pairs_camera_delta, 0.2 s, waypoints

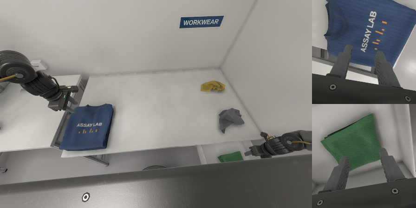R 606 319 724, 0 57 82, 100 2 -1, 51. L -443 17 613, -1 45 89, 9 89 -45, 40. Base. Head -5 55. Camera 1573, 0 -57 -82

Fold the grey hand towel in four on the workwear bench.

R: position x=-16 y=-29 z=-16 rotation rx=+0.0 ry=+2.0 rz=+2.9 | L: position x=+0 y=+0 z=+0 | base forward=+0 left=+0 turn_left=+0.0 | head pan=+0.2 tilt=-0.1
